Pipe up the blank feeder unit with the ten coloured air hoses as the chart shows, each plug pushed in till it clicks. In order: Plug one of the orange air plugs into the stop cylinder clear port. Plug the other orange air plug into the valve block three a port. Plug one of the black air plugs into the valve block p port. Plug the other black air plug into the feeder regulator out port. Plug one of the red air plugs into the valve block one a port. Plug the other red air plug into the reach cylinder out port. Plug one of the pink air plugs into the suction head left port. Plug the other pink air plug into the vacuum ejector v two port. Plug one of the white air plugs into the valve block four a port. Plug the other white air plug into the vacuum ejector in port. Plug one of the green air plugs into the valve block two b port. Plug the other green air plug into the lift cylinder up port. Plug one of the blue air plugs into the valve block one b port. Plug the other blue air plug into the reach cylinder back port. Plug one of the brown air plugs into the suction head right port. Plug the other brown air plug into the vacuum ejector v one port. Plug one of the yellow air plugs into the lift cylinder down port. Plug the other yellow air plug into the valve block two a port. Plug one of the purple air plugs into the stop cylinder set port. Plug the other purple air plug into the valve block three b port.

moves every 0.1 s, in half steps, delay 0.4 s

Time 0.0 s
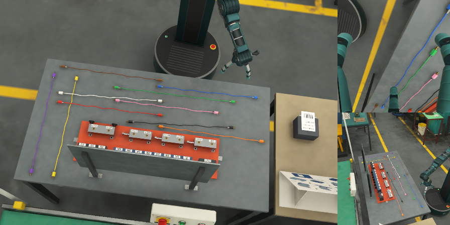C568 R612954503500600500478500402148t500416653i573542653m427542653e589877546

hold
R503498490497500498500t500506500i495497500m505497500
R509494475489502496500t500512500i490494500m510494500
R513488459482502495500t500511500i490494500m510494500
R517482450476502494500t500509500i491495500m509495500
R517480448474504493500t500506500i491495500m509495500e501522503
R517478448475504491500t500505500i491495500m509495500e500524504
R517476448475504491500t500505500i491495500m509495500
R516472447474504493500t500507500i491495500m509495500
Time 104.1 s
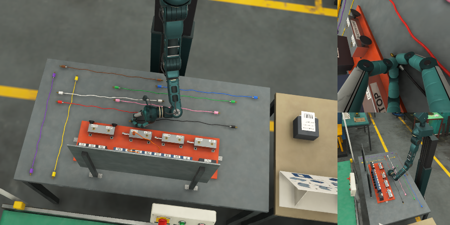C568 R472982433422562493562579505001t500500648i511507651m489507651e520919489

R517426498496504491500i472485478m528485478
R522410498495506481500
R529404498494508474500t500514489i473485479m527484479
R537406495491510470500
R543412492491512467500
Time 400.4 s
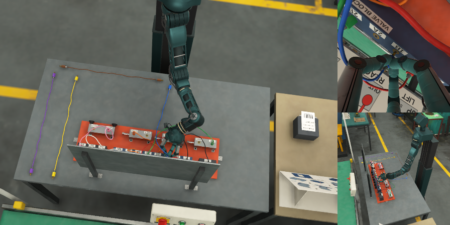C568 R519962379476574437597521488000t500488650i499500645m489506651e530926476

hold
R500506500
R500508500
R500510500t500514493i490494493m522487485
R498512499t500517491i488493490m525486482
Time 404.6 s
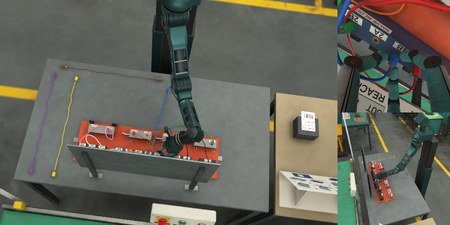C568 R517962376479594472597517486025t500479652i518511652m482510653e532913454

Rt500505500i496497500m505497500
Rt500500499i495497500m501500500
Rt500506497i493496496m508495496
Rt500517492i480489488m520488487
Rt500521489i476486483m525486482
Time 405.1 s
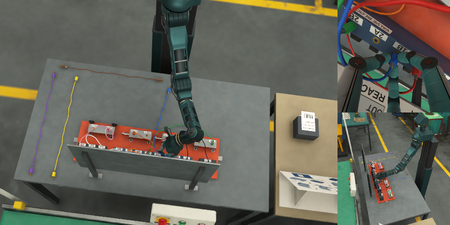C568 R517962376479594472597517486013t500485653i514508653m488507653e532913454

Ri477487484m524486483
R500500500501500498500
R498504499503500499500t500519490
R499508497503500499500
R499512497t500520489i476486483m525486482
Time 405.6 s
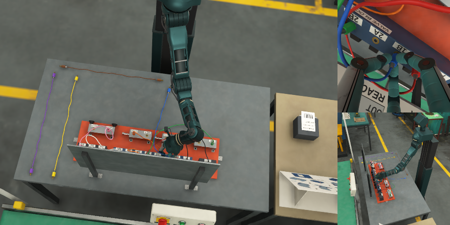C568 R517962376479594472597517486009t500487652i511507652m489506653e532913454

R497516496t500522487i474485480m528484479
R497520496t500524485i471483477m530483476
R497524496t500526484i470483476m531482475
R496526495
R496526495
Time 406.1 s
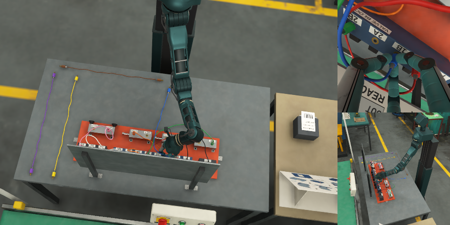C568 R517962376480594473598517486009t500488652i511506652m489506652e532912453

hold
R497516496
R497508496
R497502496
R498498499
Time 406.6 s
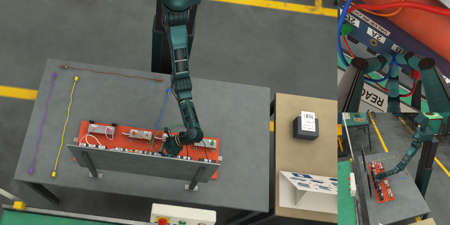C568 R517964376480594473598517486008t500488652i511506652m489506652e531912452

R498494499
hold
Rt500523486i473484479m529484478
Rt500525484i470483476m531482475
hold
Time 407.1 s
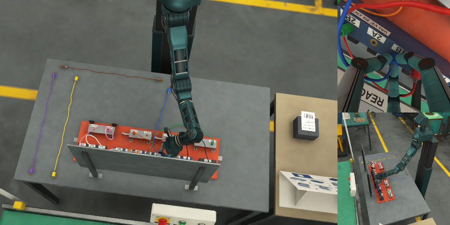C568 R517963376480594474598517486008t500488652i511506652m489506652e531912453

hold
R498500499
R498506499t500525485i471483477
Rt500518489i478487484m523487483
R498506499t500503497i494496495m506496495
Rt500493500i505503500m494503500
Rt500491501i507504501m492504501
Rt500491501i507504502m492505501
R500502500t500494501i507504502m495503501
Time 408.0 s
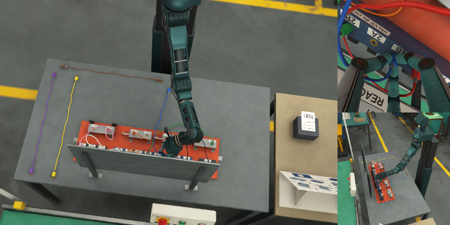C568 R517964376480594473598517486009t500488652i511506652m489506652e531912453

Ri507504502m499501500
Ri507504502
Ri507504502
Ri507504503
Rt500501500i507504503
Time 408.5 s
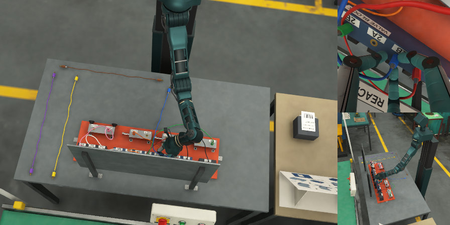C568 R517964375480594473598517486025t500477653i516509651m481511653e531912453

hold
R501500503t500499500i510506503m498501500
R505484507
R511460513t500499500i510506503
R515430518i502501501
R517412523499498497500i496498499
R514410524495494493500i494497499
R510418519489490487500i495497499
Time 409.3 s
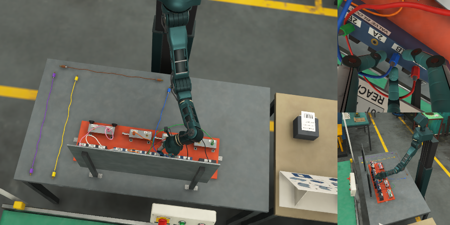C568 R517961376480594473598517486033t500476653i524514654m480511653e531912453

R506434515486484481500
R503450511485482478500i499499499
R501456507485484482500
R502460505489488487500
R503474504
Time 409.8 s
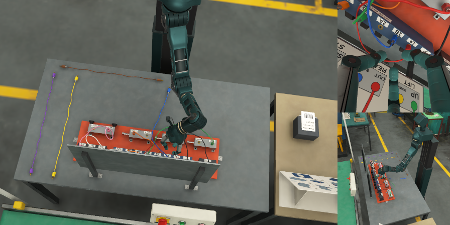C568 R521938382491593465600507493031t500476653i521512653m480512653e531916458

hold
R501500498500500500500
hold
B500500499
B496500494
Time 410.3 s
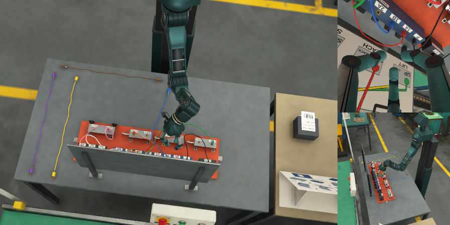C568 R522930383504590457600496501030t500476653i520512652m480512653e528917459

B489500484
B482500473
R499496506 B475501462
R496496507 B468501451
B462502442
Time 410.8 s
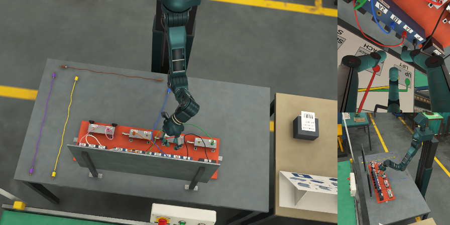C568 R520930384503590458600496499030t500476653i520512652m480512653e527917461

B457503435
B453503429
R501500503 B450503426
B448504422
B447504420
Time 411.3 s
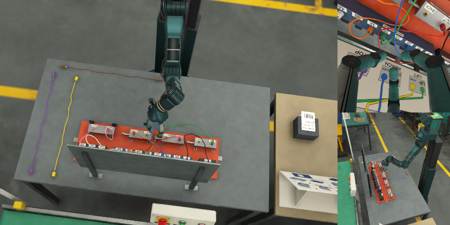C568 R498930402496590457599496483030t500476653i520512652m480512653e520917474

B447504421
B449504424
B451504427
B455503434
B459503441
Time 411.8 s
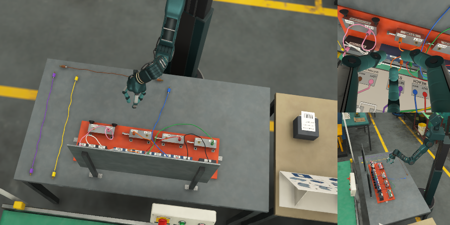C568 R470930440484590460590496456030t500476653i520512652m480512653e511917502

R500500496 B465502448
B471502457
B478501468
B485501479
R500502496 B493501490
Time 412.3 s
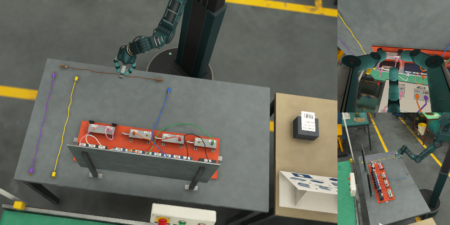C568 R456930480475590465576496435030t500476653i520512652m480512653e511917531

B499501500
R498504495 B501501511
B500501523
R501500498 B500501535
R504496500 B500501546
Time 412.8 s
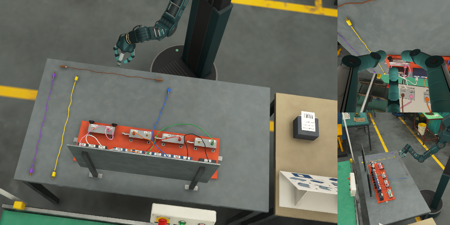C568 R454930494472590467570496429030t500476653i520512652m480512653e514917542

B500501555
R503500499 B500501563
B500501570
B500501575
R500500500 B499501579
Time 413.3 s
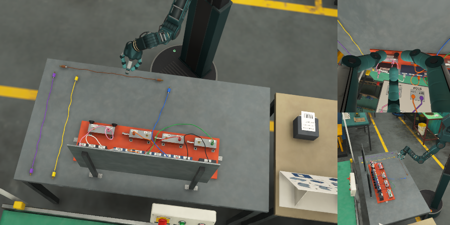C568 R469930479477590464579496439030t500476653i520512652m480512653e521917535

B499501580
B499501579
B500501578
R500500500 B500501574
B499501568
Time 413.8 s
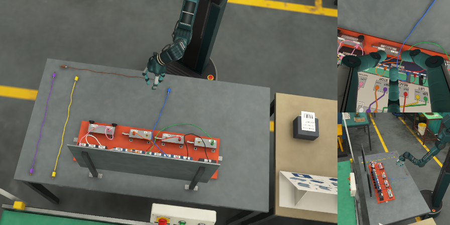C568 R504930459487590459593496463030t500476653i520512652m480512653e539917527

B499501561
B499501553
B499501543
R497500501 B499501533
R496500500 B500501522
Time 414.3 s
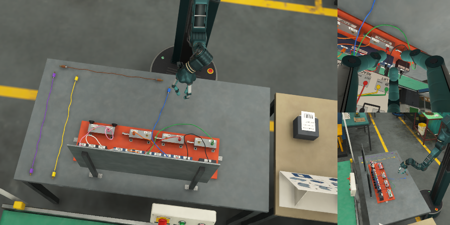C568 R542930449499590457599496489030t500476653i520512652m480512653e557917524

B500501510
R497500498 B504501508
B513501518
R501500498 B525502531
R504504493 B536502540
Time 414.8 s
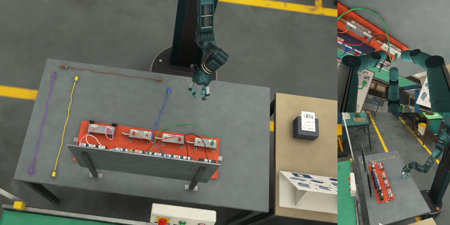C568 R557930448503590457600496500030t500476653i520512652m480512653e564917524

B545502547
R502506492 B551502556
R502502497 B554503564
B553503566
B550503562
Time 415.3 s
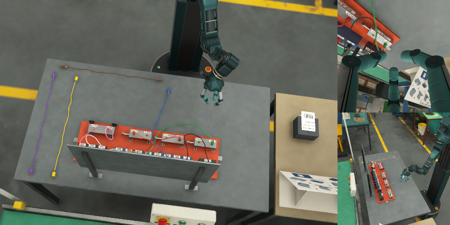C568 R578930435510590458599496515030t500476653i520512652m480512653e574917511

B545502555
B538501546
B529500534
B517500520
R494496506
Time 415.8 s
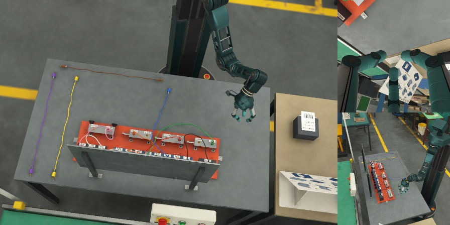C568 R617930417520590462592496539030t500476653i520512652m480512653e594917490

hold
hold
hold
hold
hold
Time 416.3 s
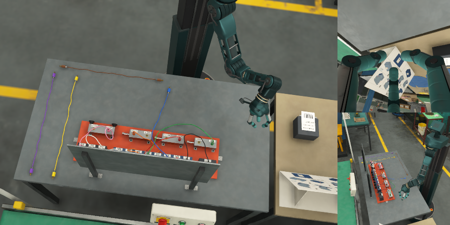C568 R628930412522590463589496545030t500476653i520512652m480512653e600917484

hold
hold
hold
hold
R481504505504500500500
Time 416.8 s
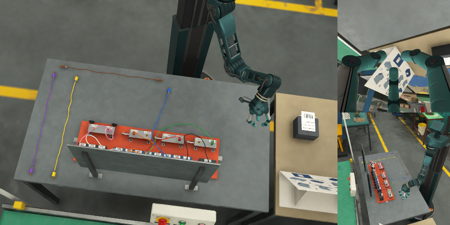C568 R629930413522590463589496545030t500476653i520512652m480512653e601917485

R458510513507500499500
R434516525505498498500
R415518533505498496500
R403520538505498496500
R401520539506498497500
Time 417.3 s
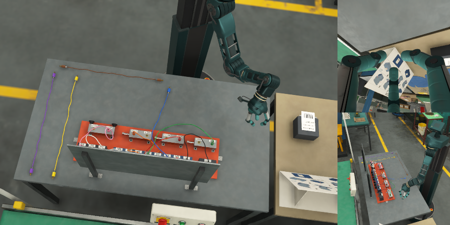C568 R626930414522591465589495545030t500476653i520512652m480512653e600918485

R401522539507498499500
R402524537509500500500
R402524537511500504500
R401522539513502505500
R399520538514502508500
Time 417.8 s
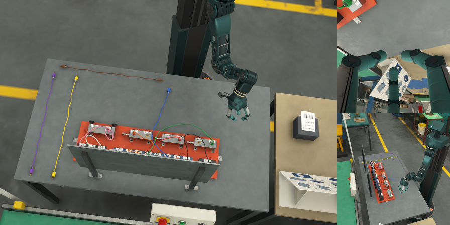C568 R602936424526592470588490546030t500476653i520512652m480512653e586925492

R402522537517502511500
R402522537522500514500
R403522535524500518500
R403522535528500520500
R407522535530500519500
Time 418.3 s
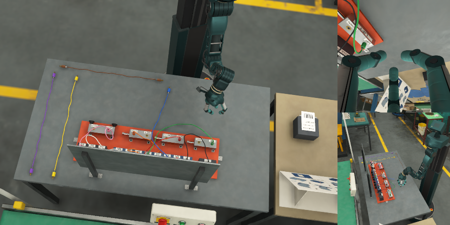C568 R573942435521596482589489544030t500476653i520512652m480512653e573930501

R412520531534500517500
R418518528536502513500
R425518524537502511500
R430518523537502507500
R436518521537502503500
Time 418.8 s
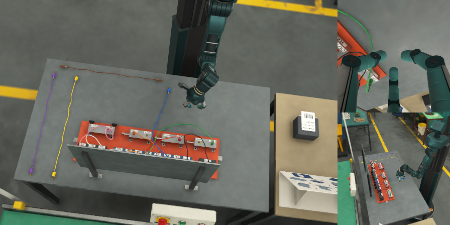C568 R547948445506599508590491542030t500476653i520512652m480512653e567929500

R442520523537504500500
R449522522536508497500
R455524519536510493500
R464526515535510490500
R472530514534510489500
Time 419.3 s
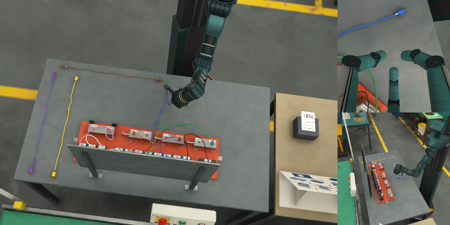C568 R529953453503591542592481535030t500476653i520512652m480512653e561926492

R482542515533512491500
R492554518529510493500
R500566525523506497500
R508572532516502500500
R510562531
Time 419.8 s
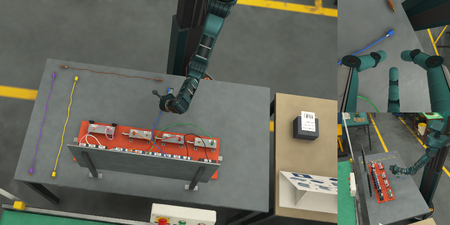C568 R520961458516571568592463516030t500476653i520512652m480512653e553920482

R507542524
R502522513
hold
hold
hold
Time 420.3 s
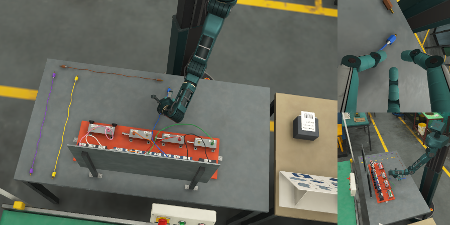C568 R521976465519561577591460509030t500476653i520512652m480512653e552919482

R498498520
R496500541
R495504554
R493510553502502501500
R496516541
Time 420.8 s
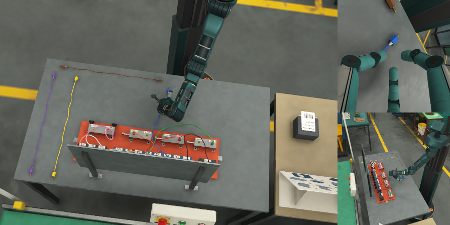C568 R521977467519562576591461509030t500476653i520512652m480512653e553920484

R499518527
R501518514
R502514508
R503508504
hold
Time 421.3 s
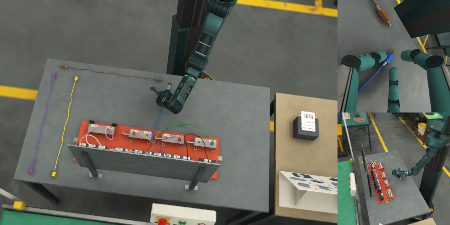C568 R520980479520562576592461508030t500476653i520512652m480512653e555926494

hold
Rt500502500i498499500m502499500
Rt500504500i496498500m504498500
Rt500504500m504498500
Rt500504500i496498500m504498500
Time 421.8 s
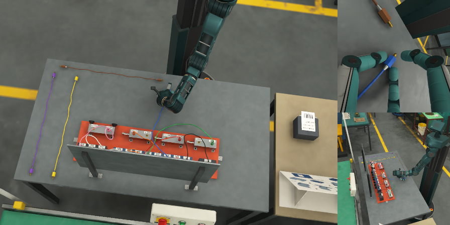C568 R520982480519562576592461508029t500478652i520512652m480512652e555926494

Rt500504500i496498500m504498500
Rt500504500i496498500m504498500
Rt500499500i496498500m500500499
Ri496498500m500500499
Ri496498500
Rt500504499i496498498m504497498
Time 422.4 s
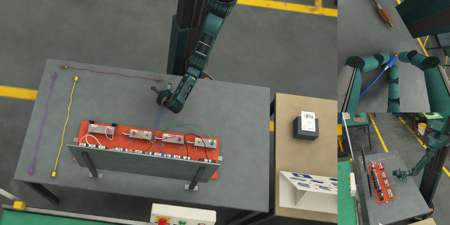C568 R520982480520561576592461508018t500483652i515509652m485509653e555926494

Rt500510496i489494493m513493494
Rt500512495i488493492m515491492
hold
Rt500511495i494496496m513493493
Rt500512494i494496496m515492491
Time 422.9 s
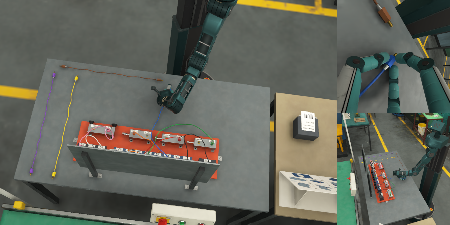C568 R520982480520561576592461508013t500483652i509505651m486508652e555926494

Rt500514493i491495494m518490489
Rt500516491i488493491m521488486
R500498500t500519489i485491488m525486482
R499488493t500521487i483490485m527484479
R499472481t500520488
R499458470493502505500t500516491i489494492m522487485
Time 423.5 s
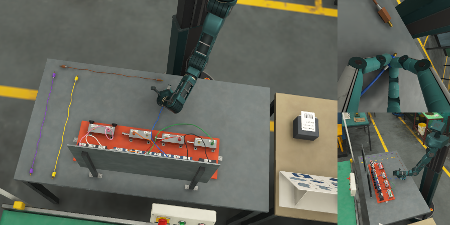C568 R520982480520561576592461508002t500487651i501501646m489507651e555926494

R501450462485508510500t500514493i491495494m520489487
R502450455478512515500
R502452451473514519500
R501458453473514519500t500516491i490494492m521488485
R501462453473514519500t500515492i491495493m520489486
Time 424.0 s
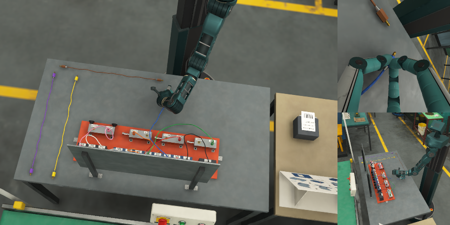C568 R520976475519565574593464508000t500488650i500500645m489506651e555925493

R503466454473514519500i490494493m521488486
R504470456473516519500
R504474456473516519500
R503476458472514521500
R503478458472514521500
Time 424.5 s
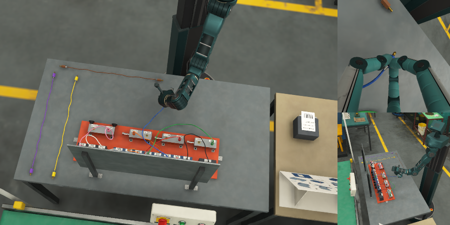C568 R520964462514584553598482503000t500488651i500500646m489506652e556925491

R503478458473514519500
R503478458473514519500
R503480458473514519500
R503482458473514519500
R503482458472514521500
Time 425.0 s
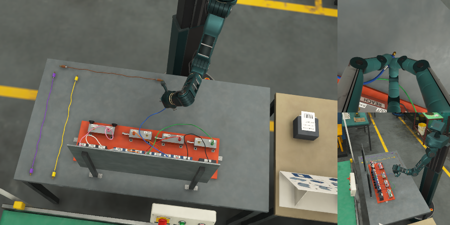C568 R521958450502596529600500491000t500488651i499500646m489506652e559925490

R504482456472514521500
R504484456473514519500
R502486455473514519500
R501488453470514520500
R500490450470514520500
